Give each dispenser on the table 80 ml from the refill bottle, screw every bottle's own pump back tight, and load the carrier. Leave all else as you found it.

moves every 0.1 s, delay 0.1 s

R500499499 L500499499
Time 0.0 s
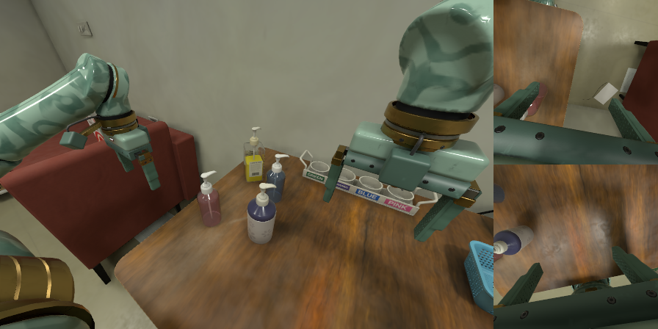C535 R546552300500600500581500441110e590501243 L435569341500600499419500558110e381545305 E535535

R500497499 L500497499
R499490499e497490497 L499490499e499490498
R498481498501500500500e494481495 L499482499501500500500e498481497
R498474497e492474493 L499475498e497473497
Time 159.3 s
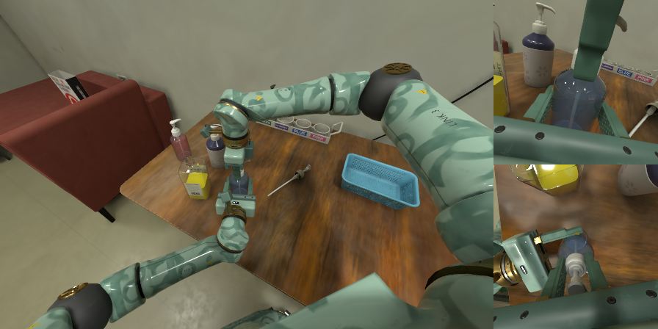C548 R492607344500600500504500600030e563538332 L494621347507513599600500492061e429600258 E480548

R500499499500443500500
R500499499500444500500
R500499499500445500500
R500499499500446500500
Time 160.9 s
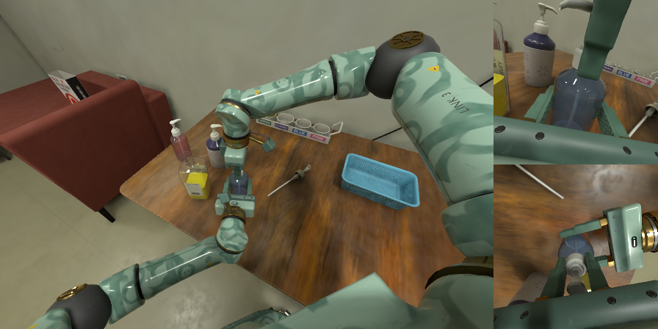C548 R493607344499600500506500400029e560526331 L494621347508512599600498492061e428600258 E480548

R498499499500446499500
R499499499500446500500
R499499499500446500500
R499499499500446500500
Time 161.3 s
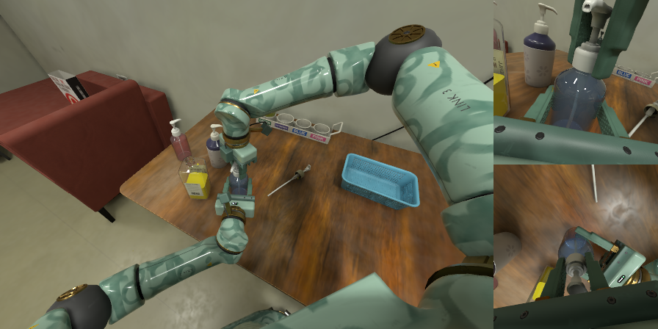C548 R493607344499600500575501434029e559525331 L494621347508512599600499492061e428600258 E480548

R499498498500446500500
R499498498500446500500
R499499498500447500500
R499499499500446500500
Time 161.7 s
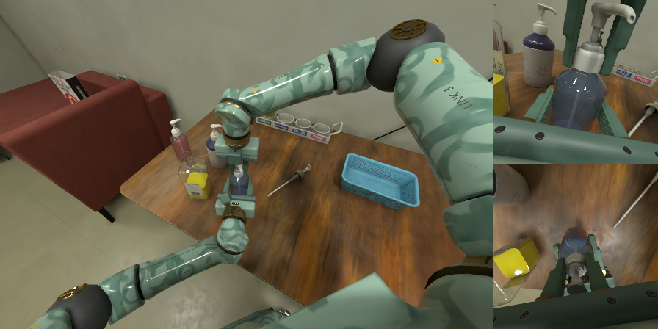C548 R493607344499600500600501496029e559523331 L494621347508512599600499492061e428600258 E480548

R499499499500449500540
R499499499500468500540
R500499499500488500535
L500500500500500500500
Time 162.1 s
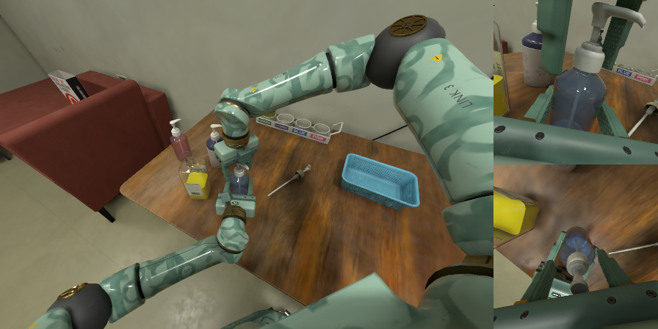C548 R492607344500600500581500559069e558522331 L494622347509513599600500491061e428600258 E480548

hold
hold
hold
hold
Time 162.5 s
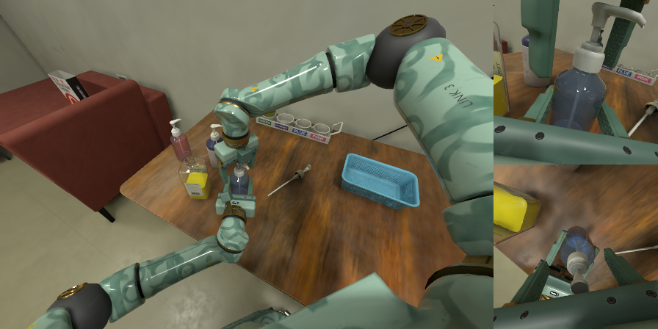C548 R492607343500600500580500559086e558522331 L494622347509513599600500491061e428600258 E480548

R500500500500523499500e497499500
R500500500500546499500 Le499497503
R500499500500556500500
R501499500500557500500
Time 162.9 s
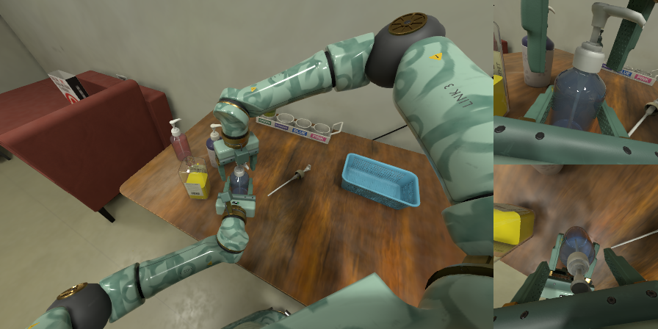C548 R492606343500600500595500531086e557522330 L494621347509513599600500491061e428599259 E480548

R501500499500557500500
R500500500501557500500 L500500500
R500500499501557499500
R500499499500557499500
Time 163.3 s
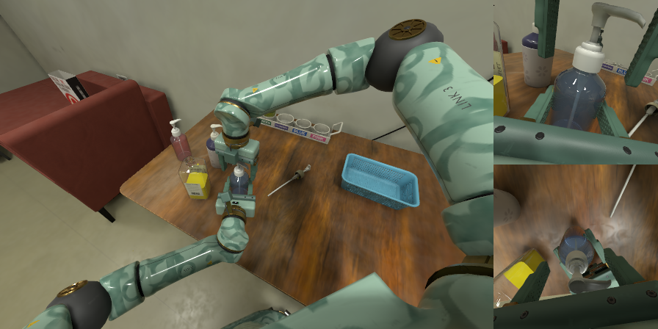C548 R492607344500600500582500442086e558524331 L494622348509513599600500491061e428599259 E480548

R499499500500556500500
R500500500500556500500
R500500500501557500500
R500499499501557500500e501500500
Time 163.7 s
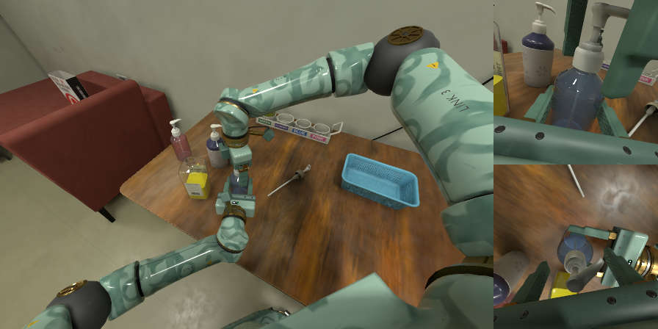C548 R492607344500600500523500403086e559526331 L494622348509513599600500491061e428599259 E480548

R500500499500557500500
R500500500500557500500
R501500500500557499500
R500499500500557499500
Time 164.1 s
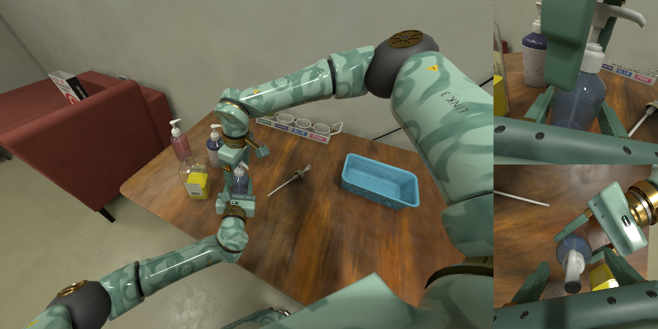C548 R492607344500600500436500423086e560528331 L494622348509513599600500491061e428599259 E480548

R500499500501557499500
R500500500501557500500
R500500499500557500500
R500499499500557500500
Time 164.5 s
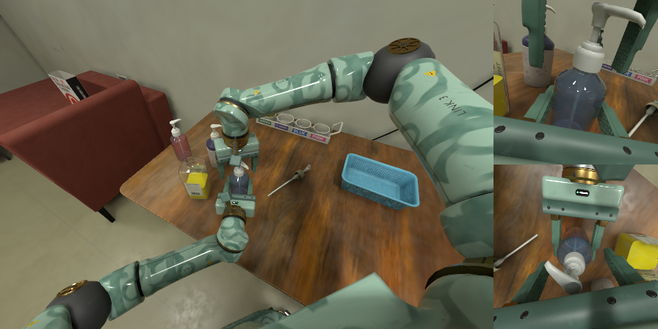C548 R492607344500600500401500485086e561530332 L494622348509513599600500491061e428599259 E480548

R500500500500556499500
R500500499500556499500
R500500500501557500500
R500500499501557500500
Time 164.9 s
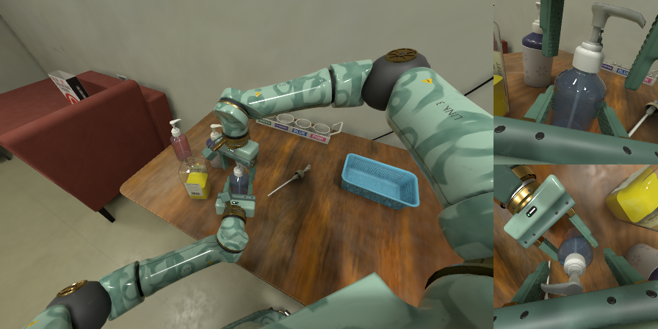C548 R492607344500600500422500562086e562533332 L494622348509513599600500491061e428599259 E480548

R500499500500557500500
R500499500500553499500e500505500
R500499500500534500500
R500500499
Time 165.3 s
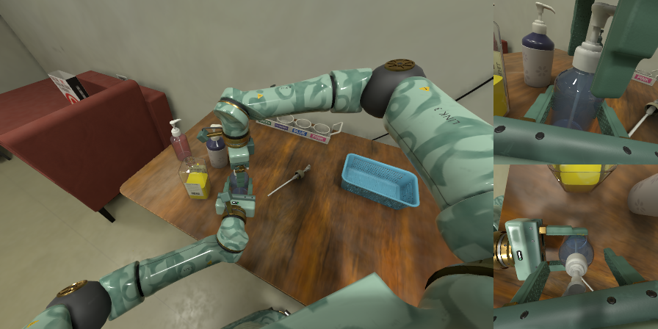C548 R492607344500600500498500600086e563537332 L494622348509513599600500491061e428599259 E480548

hold
R500500500500500500460
R500500500500500500460
R500499499500500500460
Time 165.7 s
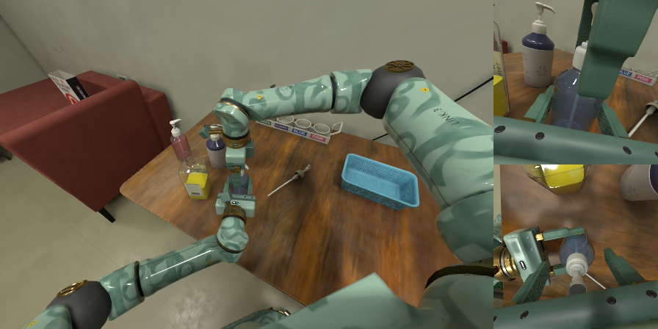C548 R492607344500600500503500600080e563537332 L494622348509513599600500491061e428599259 E480548

R500499499500499500475
hold
hold
hold
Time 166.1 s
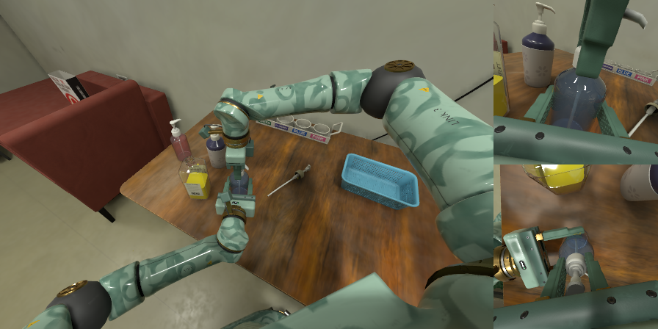C548 R492607344500600500503500600029e563537332 L494622348509513599600500491061e428599259 E480548

R500500500500500500494
hold
hold
R500500499500477500500
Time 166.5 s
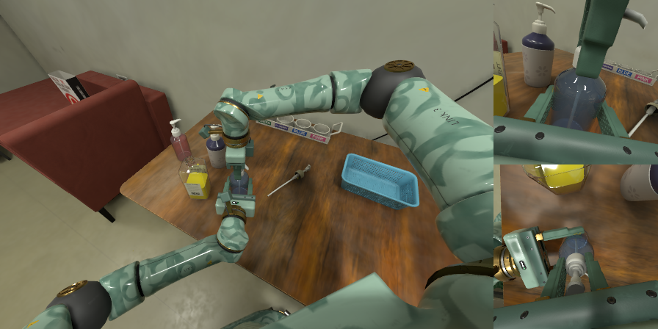C548 R492607344500600500503500600029e563537332 L494622348509514599600500491061e428599259 E480548

R500500499500454500500
R500500500500444500500
R500500500500443500500
R500500500500443501500
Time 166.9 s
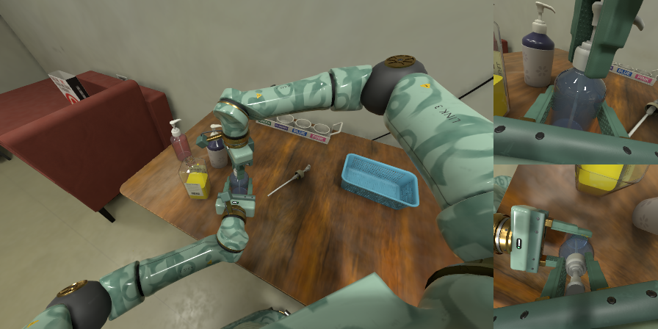C548 R492607344500600500443500582029e562534332 L494622348508514599600500491061e428599259 E480548

R500500500499443501500
R499500500499443501500
R499500500499443501500
R499499500499443501500
